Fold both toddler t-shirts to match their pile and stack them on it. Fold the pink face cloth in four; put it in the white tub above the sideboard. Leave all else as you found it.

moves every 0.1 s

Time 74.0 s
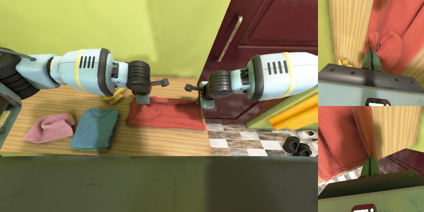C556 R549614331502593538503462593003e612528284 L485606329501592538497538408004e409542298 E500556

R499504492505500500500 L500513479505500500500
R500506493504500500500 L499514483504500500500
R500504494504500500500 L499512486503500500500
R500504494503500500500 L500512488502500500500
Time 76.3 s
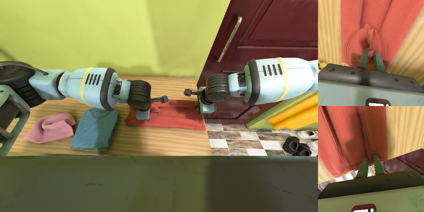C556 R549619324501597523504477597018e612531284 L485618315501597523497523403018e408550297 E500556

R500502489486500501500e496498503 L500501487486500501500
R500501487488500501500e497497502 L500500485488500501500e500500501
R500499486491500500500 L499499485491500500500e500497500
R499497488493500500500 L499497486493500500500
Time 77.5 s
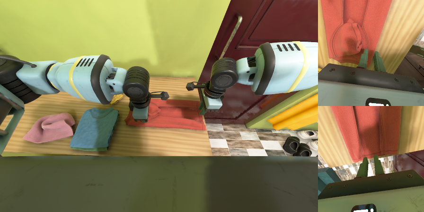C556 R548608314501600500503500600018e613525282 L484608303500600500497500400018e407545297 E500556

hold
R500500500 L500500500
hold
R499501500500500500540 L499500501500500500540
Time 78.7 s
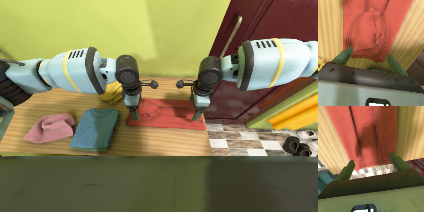C556 R539609317501600499505501600100e605526288 L475608317500600500495500400100e401546294 E500556

R495507502 L491505512
R498509501 L494506508
R500511500 L497508505e499500500
R500512500 L499511502
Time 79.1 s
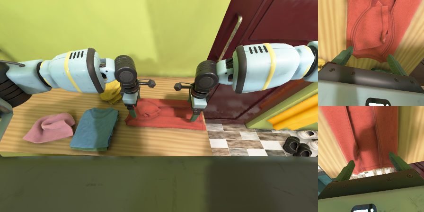C556 R538613317501600500506500600100e603528289 L472611321500600500495500400100e400546294 E500556

R500514500 L500514500
R500514500e498504502 L500518499
R501514499 L500519499
R500511500 L500516500
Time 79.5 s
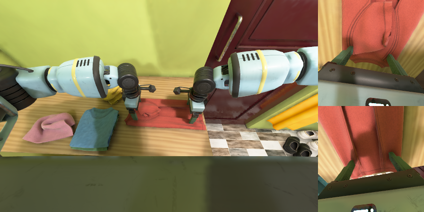C556 R538619317501600500506500600100e602530290 L472619321500600500495500400100e401549294 E500556

R500507500 L500510500
hold
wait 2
R500502500 L500502500
R500503500 L500503500
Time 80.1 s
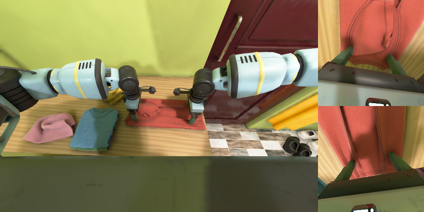C556 R538620317501600500506500600100e602531291 L472620321500600500495500400100e401551294 E500556

L500503500
hold
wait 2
R500502503499497500500 L500503497500498501500
R500502507499494500500 L500503494500495501500
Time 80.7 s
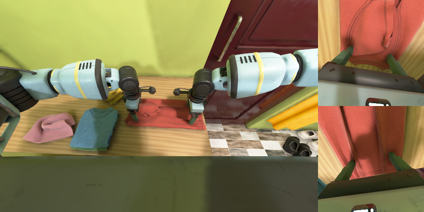C556 R538620318501600500504500600100e602532291 L472620321500600500496500400100e401551294 E500556

R500502509500493500500 L500503491500493500500
R500502510500491500500 L500503489500491500500
R499502512500490500500 L500503487499490500500
R499502514500489500500 L501503487499489500500
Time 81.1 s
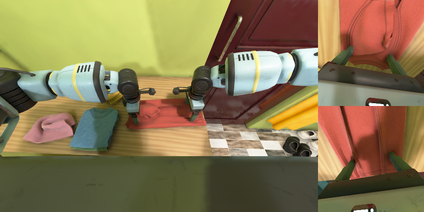C556 R538620322501600500492500600100e601532292 L472620317500600500508500400099e400552293 E500556

R498502514500488500500 L501503487500488500500
R497502514499488500500 L502502486500488500500
R497502514499488500500e491501504 L503502486500488500500e499500500
R496503513500489500500 L503503487500489500500
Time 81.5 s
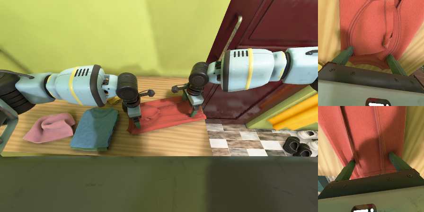C556 R537620327501600500475500597100e598533293 L473620311500600500525500403099e399552293 E500556

R496503512500490500500 L503503488499490500500
R496502511500490500500 L503502489499490500500
R496502510500491500500 L503502491500491500500
R496502508500493500500 L502503493500493500500
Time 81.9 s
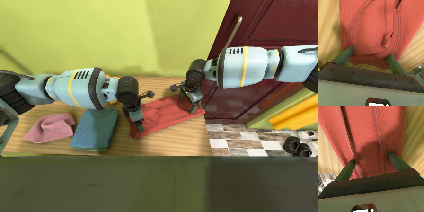C556 R535620332501600501462500592100e595534294 L474620307500600500539500408099e399553293 E500556

R497502505 L501503495
hold
R500502501499499500500
hold
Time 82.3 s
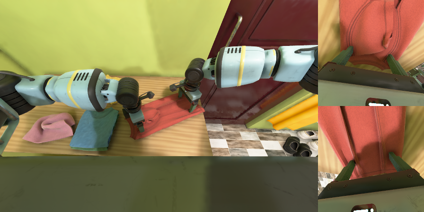C556 R534620333500600501459500591100e594535295 L474620306500600500541500409099e399553293 E500556

hold
R498502503500497500500 L501502496500496500500
R496502507500493500500 L503503493500493500500
R494502509500491500500 L504503491500491500500
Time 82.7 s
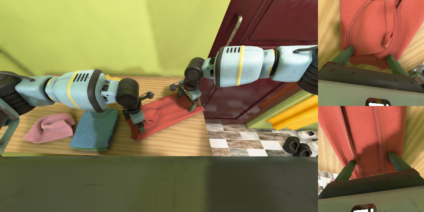C556 R534620335500600501454500589100e593535295 L475620304500600500546500411099e399553293 E500556

R493502511500490500500 L505503490499490500500
R492502512500489500500 L506503489499489500500
R490502512500488500500 L507503488500488500500
R489502512500487500500e485502505 L508503488500487500500
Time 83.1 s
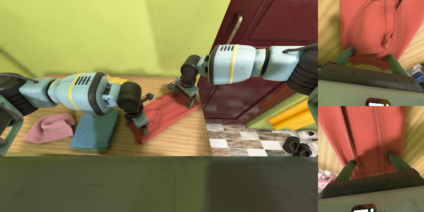C556 R530620339500600501441499581100e589537297 L477620300500600500560500420099e401555293 E500556

R488502512499486500500 L508502488500487501500
R487502513499486500500 L509503488500486501500
R486502513500485500500 L511503488500485500500e510503504
R484502512500484500500 L511503488499485500500
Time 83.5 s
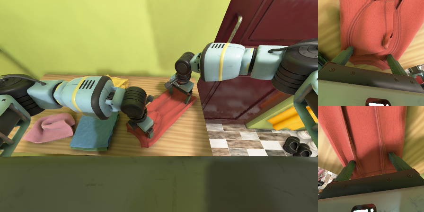C556 R525620344500600500425500567100e582539299 L481620295500600500575500434099e404556294 E500556

R483502512500484500500 L512503489499485500500
R482502511500485500500 L512502490500485500500
R481502510500485500500 L513502491500484500500
R480502509500484500500 L513503492500484500500
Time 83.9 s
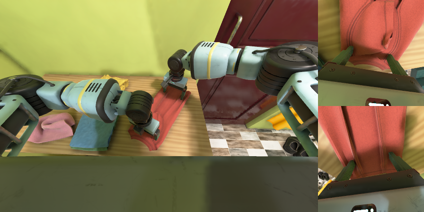C556 R518620349500600500413500548100e574541301 L486620291500600500588500452099e409559296 E500556

R481502509500484500500 L513503493500485500500
R481502507500485500500e477503502 L513502494500486500500
R481502506500486500500 L512502496500486500500
R481502505500487499500 L512503497500486500500
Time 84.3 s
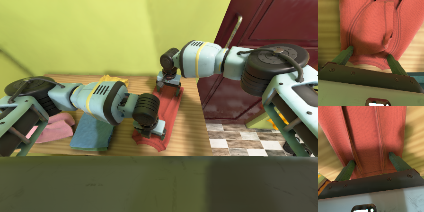C556 R511620352500600500405500530100e565543302 L491620289500600500595500469099e414561297 E500556

R482502504500488500500 L511503497500487500500
R483502503500488500500 L511502498500488500500
R486502503500489500500 L510502499500490500500
R486502502500490500500 L509503499500491500500
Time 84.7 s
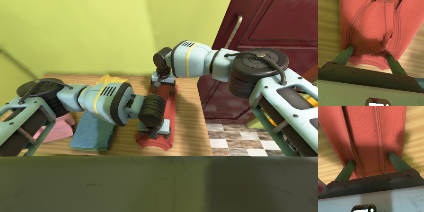C556 R503620353500600500401500512100e557545301 L496620288500600500599500488099e419563297 E500556

R488502501500492500500 L507503500500492500500e508500502
R492502501500495500500 L505502500500495500500e505499501
hold
R499502500
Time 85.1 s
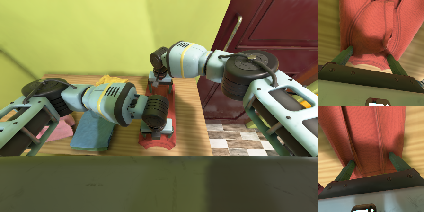C556 R500621354500600500400500504100e554546301 L498621288500600500600500496100e421563298 E500556

hold
R500501500
R500497500500501500500 L500498501
R500492500500502500500 L500493501500502500500
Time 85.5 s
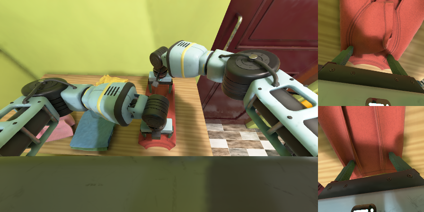C556 R500620354500600501400500505100e554546301 L497620288500600500600500495100e421563298 E500556

R500489500500503500500 L500489501500503500500
R500487500500504499500 L499487500500504500500
R501488500500504499500 L499488500500504500500
R500490500500503500500 L499489500499503500500
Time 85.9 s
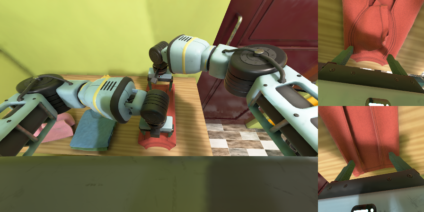C556 R500614354500600501401500510100e555543301 L497615288500600500599500490100e420560298 E500556

R501494500
L500498501500501500500
R500500500
hold
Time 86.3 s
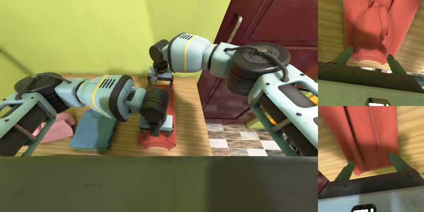C556 R500613354500600501401500511100e555542301 L497613288500600500599500489100e420559298 E500556

R500500500500501500460 L500500500500501500460
R501498500500505500460 L499498501500505500460
R502497500500510500460 L497496502500509500460
R504496500500513500463e503493500 L495495506500512500460
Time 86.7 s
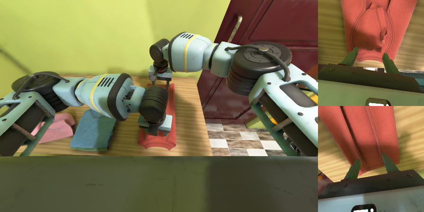C556 R501613354500600500402500521056e556542301 L496612289500600500598500479064e420558299 E500556

R506496500500515500500 L492495510500515500469
R508496500500516500500 L489495514500516500500
R509497500500516500500 L486495518500516501500
R510497501500516500500 L484496522500517501500
